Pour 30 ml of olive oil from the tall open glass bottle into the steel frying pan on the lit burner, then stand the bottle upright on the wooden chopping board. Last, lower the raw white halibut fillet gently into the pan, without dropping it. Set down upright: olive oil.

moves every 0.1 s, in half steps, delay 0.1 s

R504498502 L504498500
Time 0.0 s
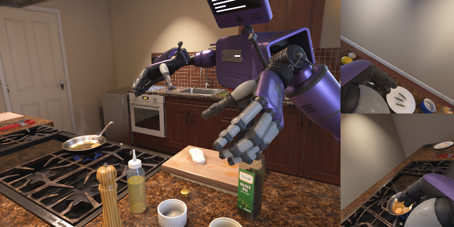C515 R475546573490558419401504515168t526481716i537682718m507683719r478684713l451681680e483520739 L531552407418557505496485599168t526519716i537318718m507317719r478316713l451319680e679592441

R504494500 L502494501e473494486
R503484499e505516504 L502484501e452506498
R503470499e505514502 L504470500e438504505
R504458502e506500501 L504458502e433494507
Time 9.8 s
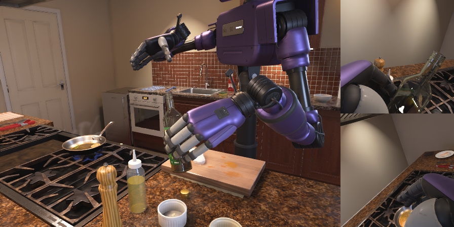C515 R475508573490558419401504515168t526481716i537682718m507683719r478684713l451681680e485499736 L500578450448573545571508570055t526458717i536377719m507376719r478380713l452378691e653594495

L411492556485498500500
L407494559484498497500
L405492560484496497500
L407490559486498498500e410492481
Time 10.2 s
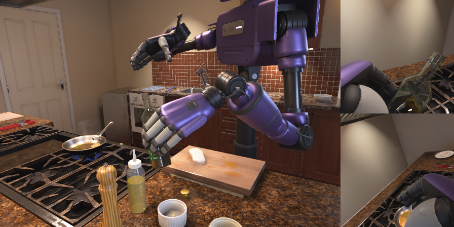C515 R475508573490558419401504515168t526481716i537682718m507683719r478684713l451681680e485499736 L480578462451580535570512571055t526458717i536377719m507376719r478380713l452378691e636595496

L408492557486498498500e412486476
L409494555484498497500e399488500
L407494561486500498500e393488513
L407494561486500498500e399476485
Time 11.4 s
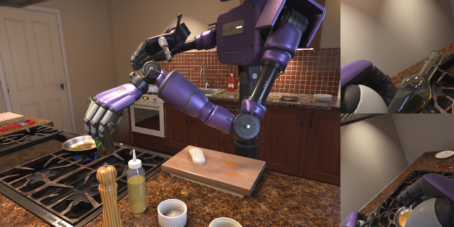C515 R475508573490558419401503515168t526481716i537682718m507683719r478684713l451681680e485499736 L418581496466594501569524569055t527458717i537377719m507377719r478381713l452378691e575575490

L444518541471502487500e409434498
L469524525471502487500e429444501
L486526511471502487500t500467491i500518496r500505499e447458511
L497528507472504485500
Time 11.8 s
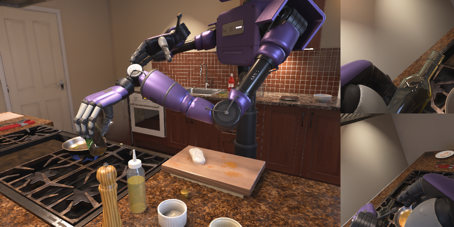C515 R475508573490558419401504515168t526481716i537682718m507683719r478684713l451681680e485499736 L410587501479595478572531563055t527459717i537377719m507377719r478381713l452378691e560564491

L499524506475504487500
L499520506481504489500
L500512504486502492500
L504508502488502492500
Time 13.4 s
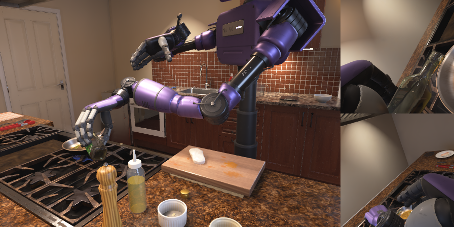C515 R475508573490558419401504515168t526481716i537682718m507683719r478684713l451681680e485499736 L410597501495587452579533552055t527459717i537377719m507377719r478382713l452378691e552559498

hold
hold
hold
Lt499467491m500509498
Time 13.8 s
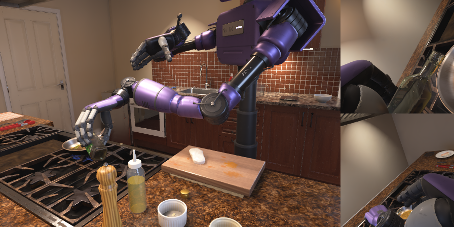C515 R475508573490558419401504515168t526481716i537682718m507683719r478684713l451681680e485499736 L410597501495587452579533552055t527459717i537377719m507377719r478382713l452378691e552559498

hold
hold
hold
hold
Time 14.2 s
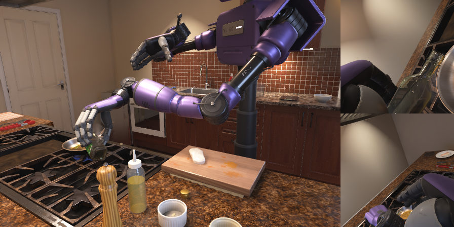C515 R475508573490558419401504515168t526481716i537682718m507683719r478684713l451681680e485499736 L410597501495587452579533552055t526459717i537377719m507377719r478382713l452378691e552559498

hold
hold
hold
hold
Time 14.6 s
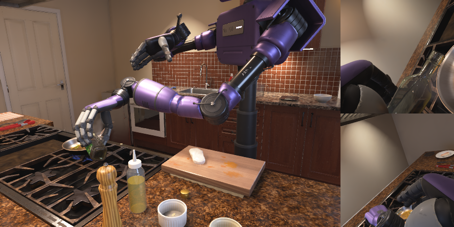C515 R475508573490558419401504515168t526481716i537682718m507683719r478684713l451681680e485499736 L410597500495587452579533552055t526459717i537377719m507377719r478382713l452378691e552559498

hold
hold
hold
hold
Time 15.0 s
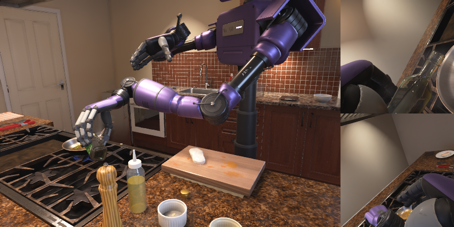C515 R475508573490558419401504515168t526481716i537682718m507683719r478684713l451681680e485499736 L410597500495587452579533552055t526459717i537377719m507377719r478382713l452378691e552559498

hold
L501492503496500498500
L501490503495500498500
L502488505493500497500
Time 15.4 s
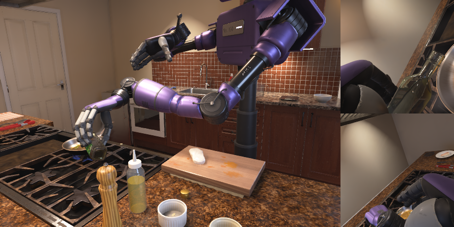C515 R475508573490558419401504515168t526481716i537682718m507683719r478684713l451681680e485499736 L410597500496586450579533551055t526459717i537377719m507377719r478382713l452378691e551559499

L503488503495502498500
L503490503496502498500
L504492502498500499500
L504492502498500499500t498467491r501504499
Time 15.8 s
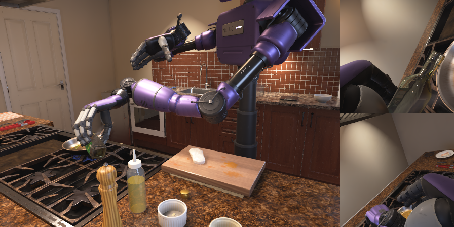C515 R475508573490558419401504515168t526481716i537682718m507683719r478684713l451681680e485499736 L410596501497585447580534550055t526459717i537377719m507377719r478382713l452378691e550558500

hold
hold
hold
hold
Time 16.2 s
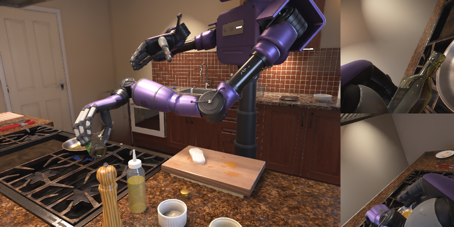C515 R475508573490558419401504515168t526481716i537682718m507683719r478684713l451681680e485499736 L410596500498584447580534550055t526459717i537378719m507377719r478381713l452378691e550558500

hold
hold
L504492502
hold
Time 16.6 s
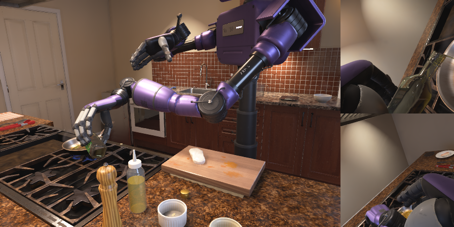C515 R475508573490558419401504515168t526481716i537682718m507683719r478684713l451681680e485499736 L410596500498585447580534550055t526459717i537378719m507377719r478381713l452378691e550558500

hold
hold
hold
hold
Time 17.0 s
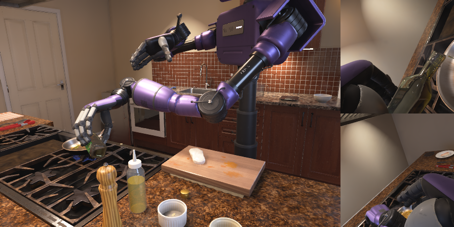C515 R475508573490558419401504515168t526481716i537682718m507683719r478684713l451681680e485499736 L410596500498585447580534550055t526459717i537378719m507377719r478381713l452378691e550558500

hold
hold
hold
hold
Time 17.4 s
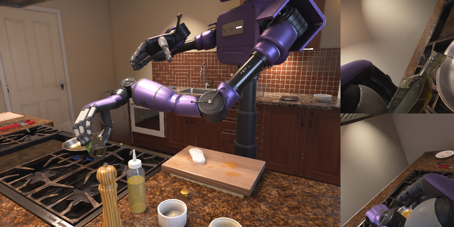C515 R475508573490558419401504515168t526481716i537682718m507683719r478684713l451681680e485499736 L410596500498585447580534550055t526459717i537378719m507377719r478381713l452378691e550558500

hold
hold
hold
L504490502
